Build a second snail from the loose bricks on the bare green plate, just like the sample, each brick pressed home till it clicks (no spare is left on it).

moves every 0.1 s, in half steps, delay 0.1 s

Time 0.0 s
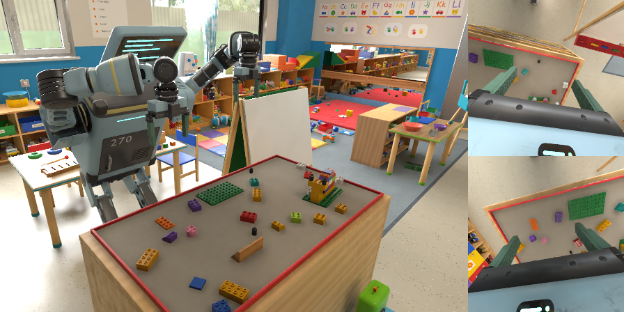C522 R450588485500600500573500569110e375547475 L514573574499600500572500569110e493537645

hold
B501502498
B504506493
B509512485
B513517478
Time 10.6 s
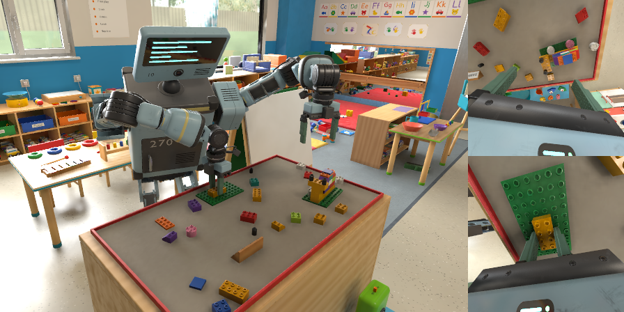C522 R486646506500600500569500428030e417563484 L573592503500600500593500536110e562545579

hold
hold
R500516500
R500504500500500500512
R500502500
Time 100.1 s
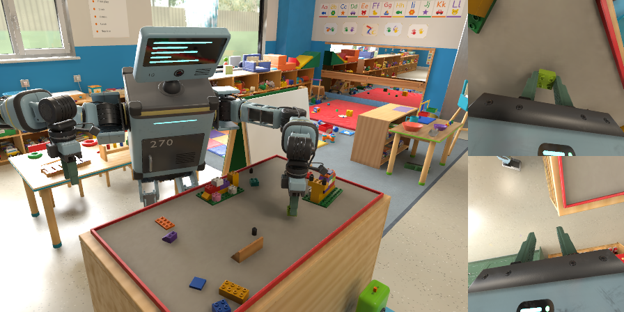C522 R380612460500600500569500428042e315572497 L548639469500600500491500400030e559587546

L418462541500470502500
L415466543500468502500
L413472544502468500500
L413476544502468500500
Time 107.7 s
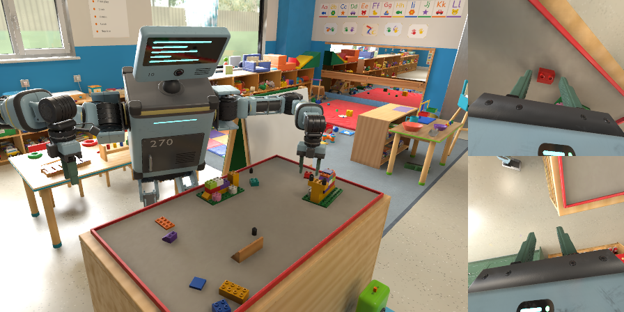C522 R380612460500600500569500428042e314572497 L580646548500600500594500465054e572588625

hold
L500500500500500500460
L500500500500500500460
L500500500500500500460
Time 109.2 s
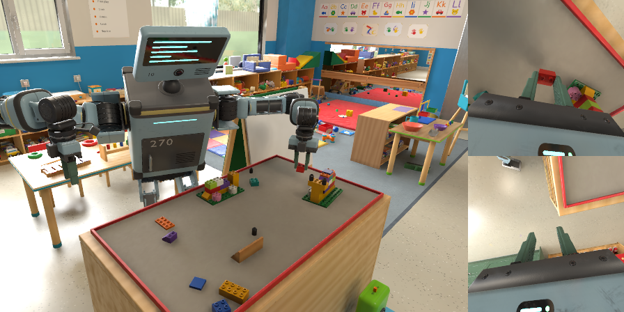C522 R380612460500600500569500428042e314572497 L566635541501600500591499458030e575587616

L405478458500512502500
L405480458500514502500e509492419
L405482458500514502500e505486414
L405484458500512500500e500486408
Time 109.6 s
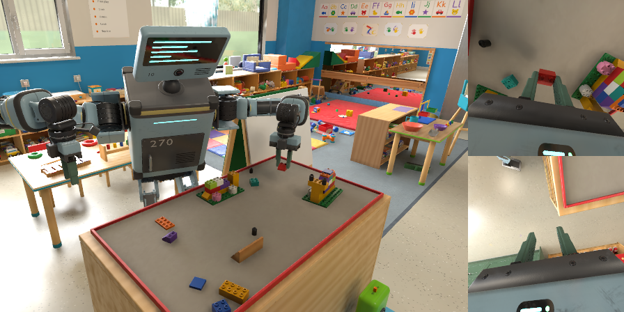C522 R380612460500600500569500428042e314572497 L548630533500600500587500451030e577587604

L405488456500512500500e494488400
L403488456500514502500e488488399
L403488458500512502500
L405492458500512502500
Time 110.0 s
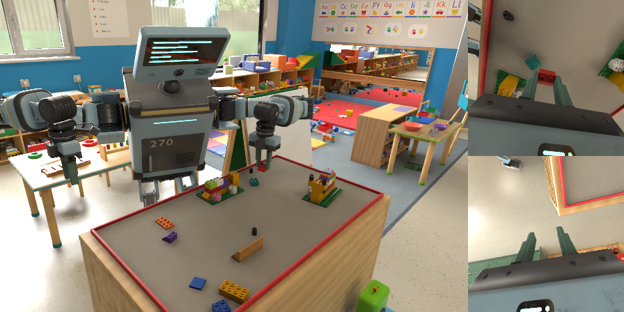C522 R380612460500600500569500428042e315572497 L527627524500600500582500443030e575584583

L403494456500512500500
L403494456500514500500
L403494456498514502500e448482405
L405496458498512502500
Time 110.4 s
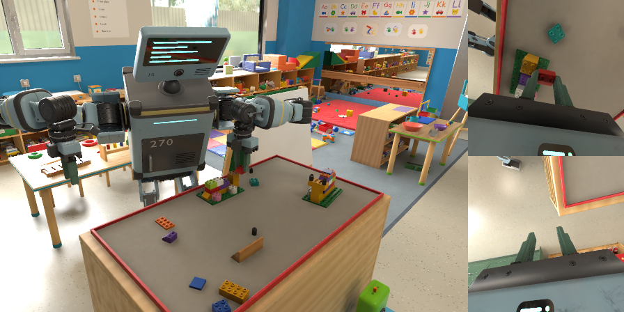C522 R380612460500600500569500428042e315572497 L506626514501600501576500435030e568582559

L409500460500512500500
L418506463500510500500
L440508472498508500500
L463510484
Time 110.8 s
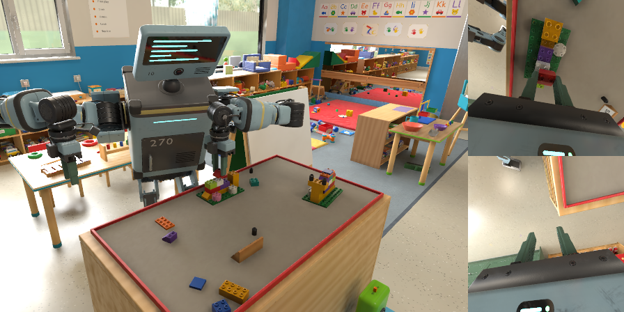C522 R380612460500600500569500428042e314571498 L486626506501600501570500429030e554580541

L484508493500502502500
hold
hold
hold
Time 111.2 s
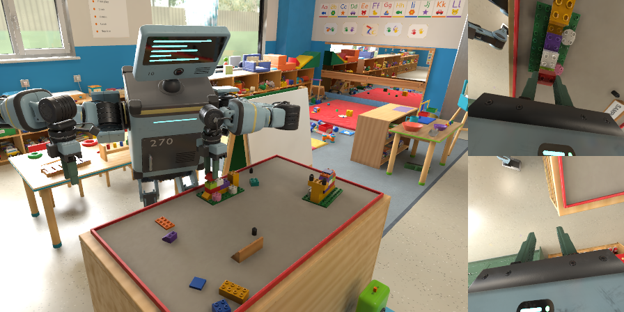C522 R380612460500600500569500428042e314571498 L481627503500600500568500427030e551581537

hold
L500506500
L500510500
L500510500
L500506500
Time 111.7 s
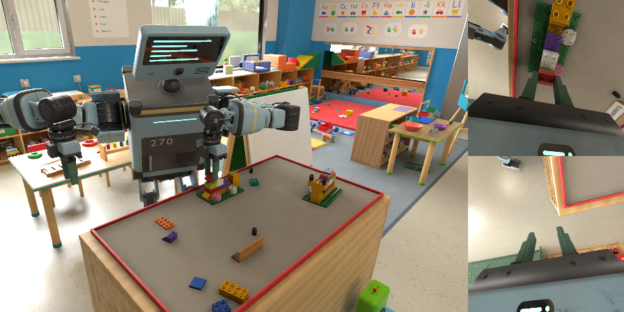C522 R380612460500600500569500428042e314571498 L481628503500600500568500427030e551581537

L500506500
L500508500
L500512500
L500518500
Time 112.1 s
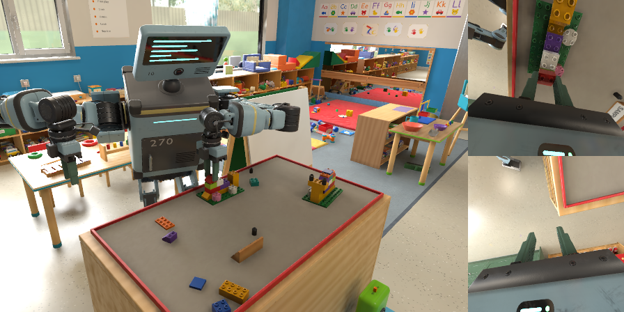C522 R380612460500600500569500428042e314571498 L481630503500600500568500427030e551582537

L502524500
L502526500
L502528500
hold
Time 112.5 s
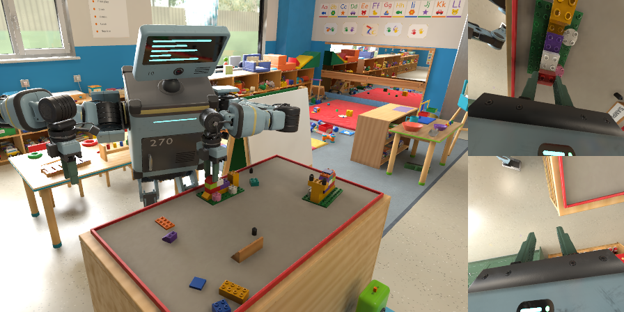C522 R380612460500600500569500428042e314571498 L481630503500600500568500427030e551583537

hold
L500514500
L500504500500500500512
L500502500
hold
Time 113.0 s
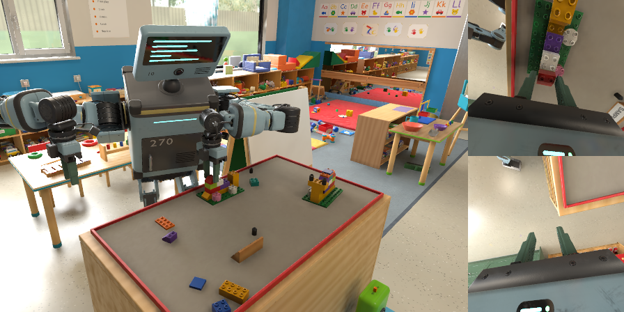C522 R380612460500600500569500428042e314571498 L481631503500600500568500427042e551583537

hold
L500492500e502488502
L500462500
L500430500
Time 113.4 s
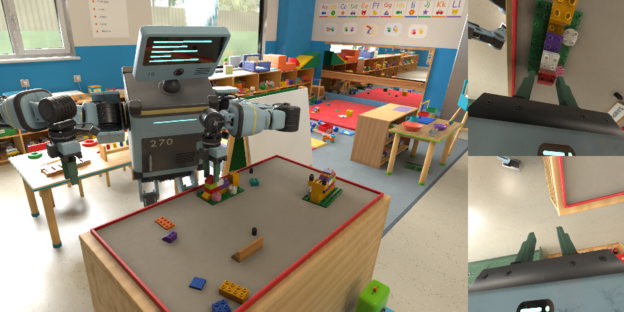C522 R380612460500600500569500428042e314572498 L481629503500600500568500427042e551582537

L500426500
L500446500
L500472500
hold
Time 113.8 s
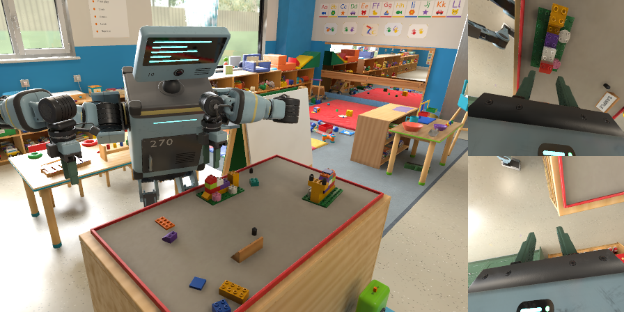C522 R380612460500600500569500428042e314572497 L481616503500600500568500427042e550575537

hold
L500500500
hold
B500498505
B499495513
B499492523
B499489532
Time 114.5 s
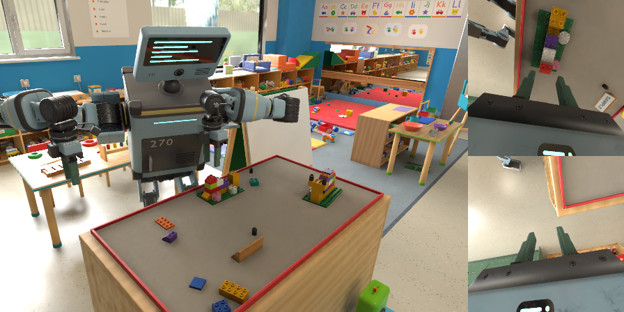C522 R382612459500600500571500429042e315572495 L482616504500600500570500428042e550574539

B499486541
B498484548
B498481555
B498479562
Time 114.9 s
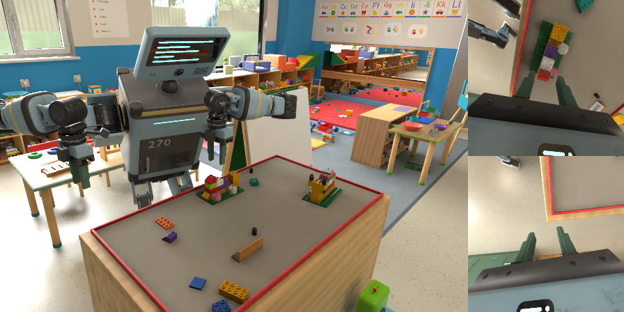C522 R392612453500600500578500438042e322572481 L487616509500600500578500437042e550574552

B498477569
B498475573
B499474576
B499473579
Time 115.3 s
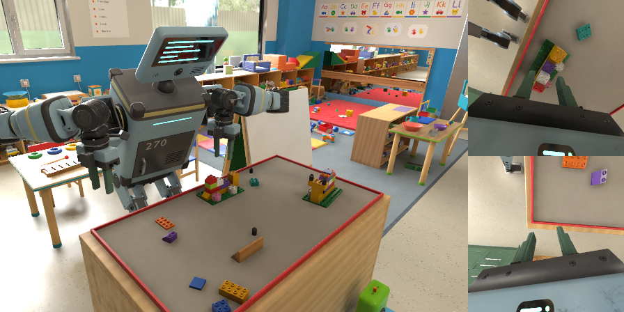C522 R411612445500600500589500455042e337572459 L492616520500600500589500454042e545574575

B498473581
B498473581
B498473580
B498473578
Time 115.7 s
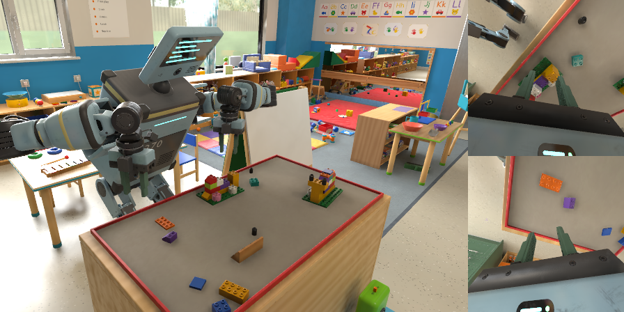C522 R436612441500600500598500478042e361572436 L496616533500600499597500477042e535574600

B499474576
B499476572
B498477567
B498479561
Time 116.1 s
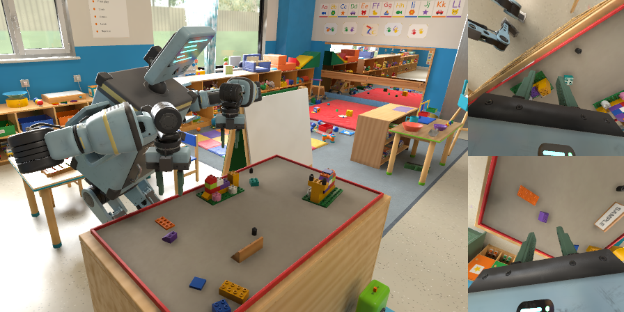C522 R460612443500600500600500501042e388572421 L497615546500600500600500500042e520574620

B498482554
B499484547
B499487539
B499490530
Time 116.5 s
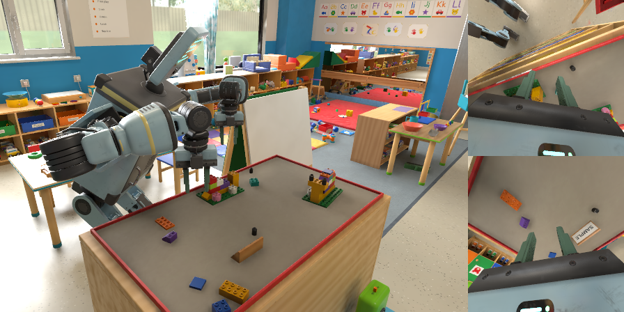C522 R476612448500600500598500518042e409572414 L496615556500600500599500517042e506574632

B499493520
B499496511
hold
hold
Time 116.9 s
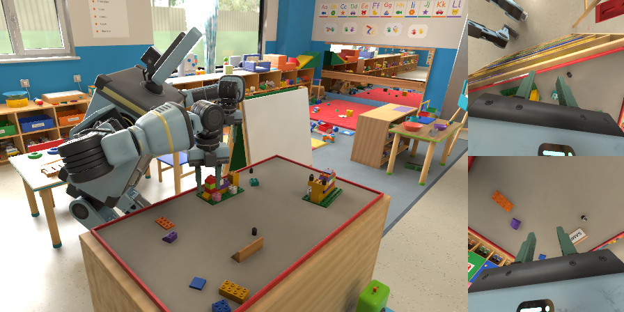C522 R483612450500600500597500525042e418572412 L495616560500600500597500523042e499574636

hold
hold
hold
R504504470500514500510 L507476520
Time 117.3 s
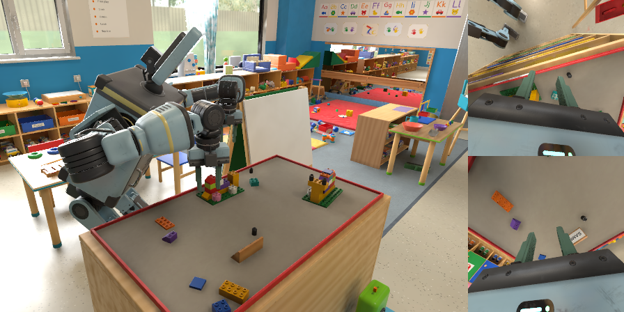C522 R483612450500600500597500525042e418572412 L495616560500600500597500523042e499574636

R510508437500530500500 L517454543
R513514415500540500500 L526452570e472470568
R514520405500544500500 L534464590e461470585
R514524399500548500500 L536476602e458490591
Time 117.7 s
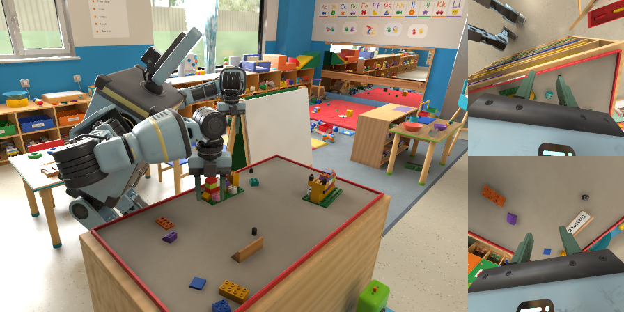C522 R485614436500600500600500502052e415575411 L499607571500600500597500523042e496571644

R516526399500548500500 L537486606
R516528399500548500500 L539494606
R516530399498548500500 L541502604
R516530401498546500500 L538512602
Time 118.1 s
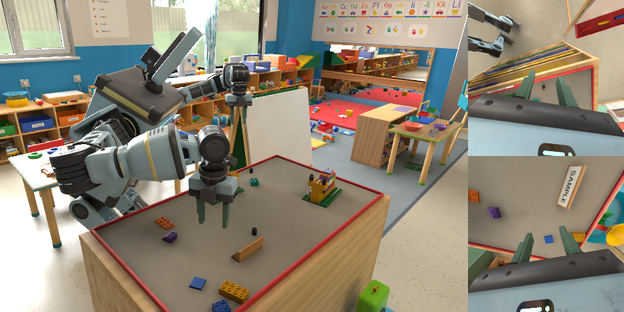C522 R488620414500600501594501466052e412578410 L507605594500600499597500523042e487572663

R516534401498546500500 L534524594e457522555
R516536401498546498500 L524534569e465518542
R516540405500546498500 L514536539
R516546409500544500500e543500509 L505524516502500500500
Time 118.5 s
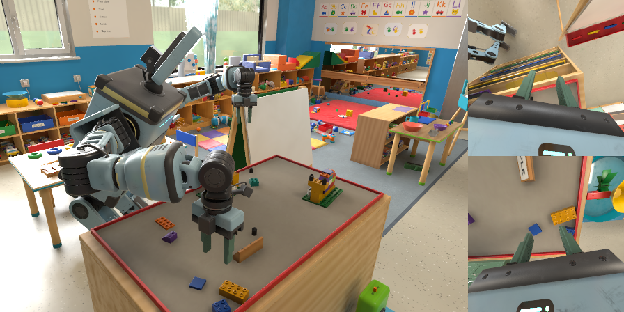C522 R491627393500600500577500436052e416579411 L514610612500600499597500523042e477577676

R515550417498538500500e547498511 L502508504
R512546441498528498500
R508538465498516498500
R505522484
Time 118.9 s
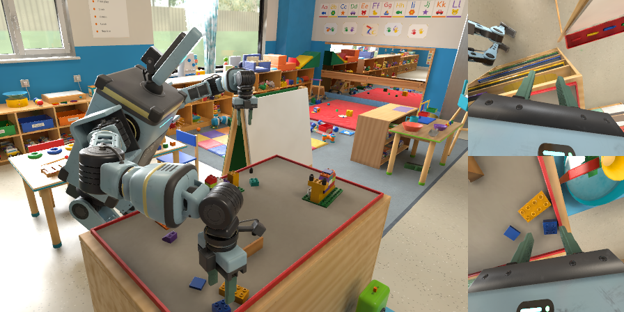C522 R494638378500600500558500419052e425579413 L514612613500600500597500523042e476578677

R504508496500502500500
hold
hold
R496510498500512500500
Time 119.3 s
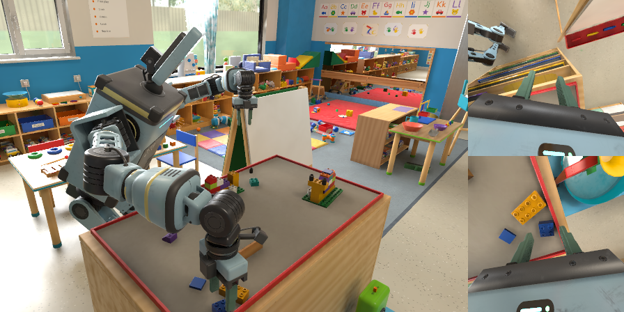C522 R494640376500600500557500418052e427580413 L514612613500600500597500523042e476578677

R494522494500522500500
R496532494500518500500
R500534498
R500524500
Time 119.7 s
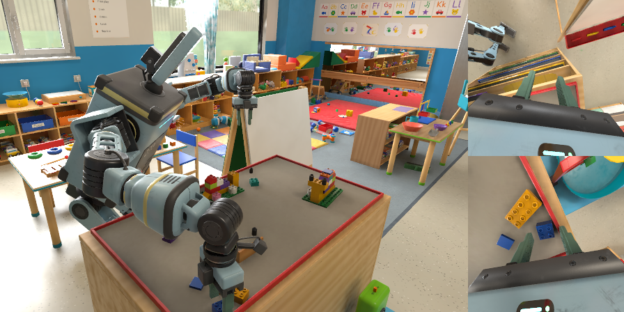C522 R493645375500600500547500412052e426582413 L514612613500600500597500523042e476578677

hold
hold
R500500500500500500460
R500500500500500500460
R500500500500500500460
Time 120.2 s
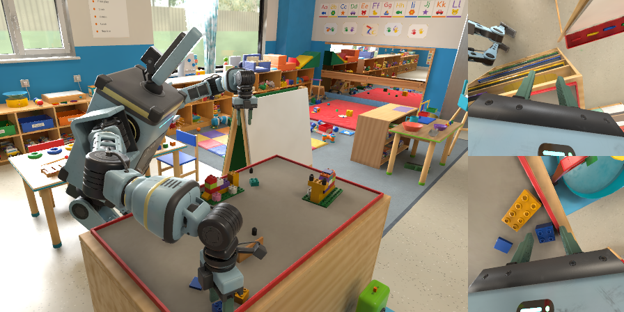C522 R493647376500600500547500412050e426583413 L514612613500600500597500523042e476578677

R500500500500500500464
hold
hold
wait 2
R499468510
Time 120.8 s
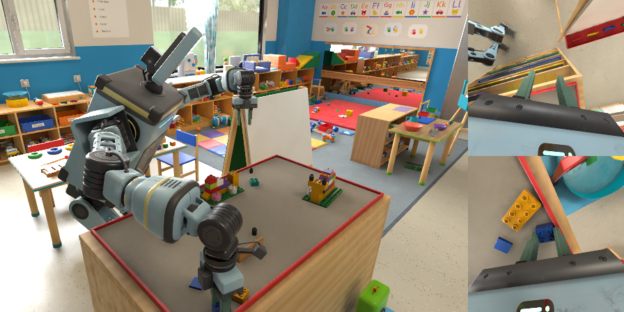C522 R493647376500600500547500412030e426583413 L514612613500600500597500523042e476578677

R500436524500498500500
R499430552500496500500
R499444578500496500500
R500456594500496500500
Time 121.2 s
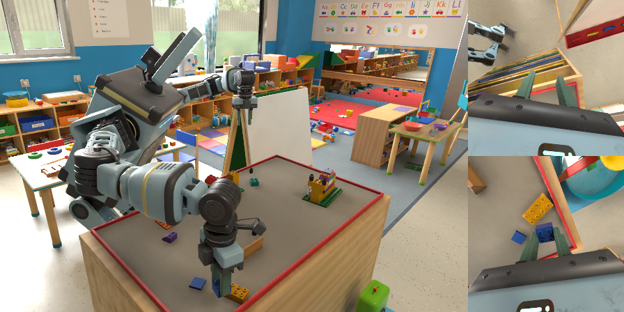C522 R493635384500600500549500413030e422580412 L514612613500600500597500523042e476578677

R498466600500494500500
R499472604500494500500e482492497
R501476606502494500500e492486501
R501480606502494502500
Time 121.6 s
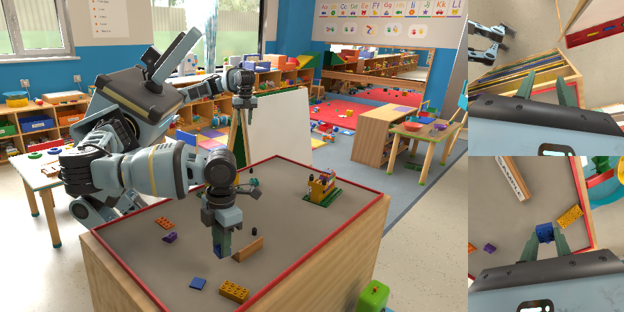C522 R493627405501600499552499415030e416578411 L514612613500600500597500523042e476578677

R499484606502494502500
R499484606
R499486606502496500500
R501488606500494500500
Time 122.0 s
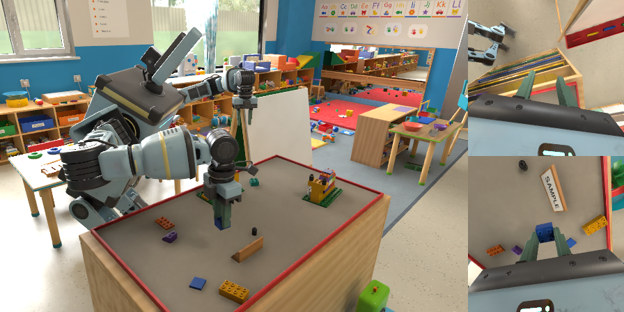C522 R493624428500600500555499417030e417576411 L514612613500600500597500523042e476578677

R501490606500494500500e533476512
R501492606502494502500e539472516
R499492606502494500500e543472519
R499494606502494500500
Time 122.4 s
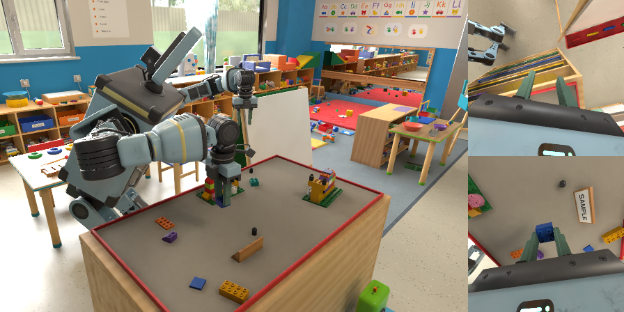C522 R493622452500600499559500419030e424572414 L514612613500600500597500523042e476578677

R501494606502494500500
R501498606500494500500
R501498606500494500500e561470538
R499500606502494500500e563470546
